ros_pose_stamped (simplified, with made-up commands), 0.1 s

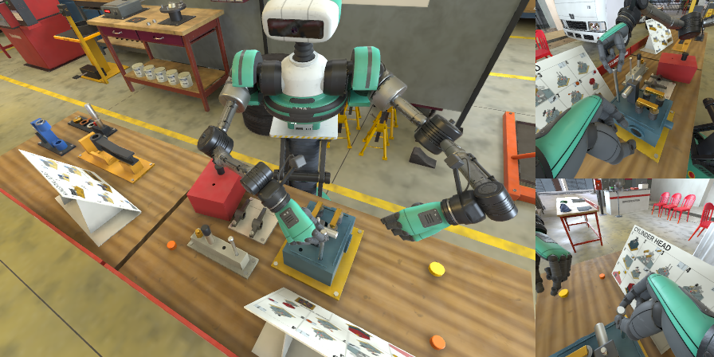R 583 94 1058, -26 54 -80, 90 43 -1, 5, tips 15 33 124, 16 60 125, 7 45 63, -10 43 56, -22 42 51. L 505 274 1041, -47 -27 -84, -51 86 1, 12, tips 15 -28 124, 15 -66 126, 6 -43 74, -10 -40 66, -22 -39 60. Base. Camera 938 73 1647, -66 -19 -73, -17 98 -10
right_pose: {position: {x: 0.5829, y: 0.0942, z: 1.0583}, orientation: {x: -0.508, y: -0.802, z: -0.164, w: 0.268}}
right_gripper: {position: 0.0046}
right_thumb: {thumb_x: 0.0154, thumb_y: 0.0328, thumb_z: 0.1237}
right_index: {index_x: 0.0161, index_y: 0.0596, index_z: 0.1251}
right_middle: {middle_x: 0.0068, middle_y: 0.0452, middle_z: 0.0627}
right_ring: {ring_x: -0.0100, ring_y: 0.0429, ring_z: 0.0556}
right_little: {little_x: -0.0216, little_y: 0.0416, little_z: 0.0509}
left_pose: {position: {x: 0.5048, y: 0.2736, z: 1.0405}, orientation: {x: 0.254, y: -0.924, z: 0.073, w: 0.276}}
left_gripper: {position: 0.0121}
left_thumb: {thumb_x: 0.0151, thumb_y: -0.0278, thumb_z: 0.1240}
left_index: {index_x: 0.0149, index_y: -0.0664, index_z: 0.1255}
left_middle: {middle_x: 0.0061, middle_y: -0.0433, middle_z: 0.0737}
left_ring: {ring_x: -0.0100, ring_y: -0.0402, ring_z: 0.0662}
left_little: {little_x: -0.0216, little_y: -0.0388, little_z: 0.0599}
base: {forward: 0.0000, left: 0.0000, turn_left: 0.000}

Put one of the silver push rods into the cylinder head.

right_pose: {position: {x: 0.5830, y: 0.0942, z: 1.0544}, orientation: {x: -0.508, y: -0.802, z: -0.164, w: 0.268}}
right_gripper: {position: 0.0000}
right_thumb: {thumb_x: 0.0162, thumb_y: 0.0446, thumb_z: 0.1200}
right_index: {index_x: 0.0179, index_y: 0.0475, index_z: 0.1211}
right_middle: {middle_x: 0.0068, middle_y: 0.0452, middle_z: 0.0626}
right_ring: {ring_x: -0.0101, ring_y: 0.0432, ring_z: 0.0554}
right_little: {little_x: -0.0209, little_y: 0.0415, little_z: 0.0509}
left_pose: {position: {x: 0.5047, y: 0.2735, z: 1.0406}, orientation: {x: 0.254, y: -0.924, z: 0.073, w: 0.276}}
left_gripper: {position: 0.0117}
left_thumb: {thumb_x: 0.0152, thumb_y: -0.0275, thumb_z: 0.1241}
left_index: {index_x: 0.0146, index_y: -0.0662, index_z: 0.1255}
left_middle: {middle_x: 0.0060, middle_y: -0.0434, middle_z: 0.0740}
left_ring: {ring_x: -0.0101, ring_y: -0.0403, ring_z: 0.0656}
left_little: {little_x: -0.0213, little_y: -0.0388, little_z: 0.0600}
base: {forward: 0.0000, left: 0.0001, turn_left: 0.000}
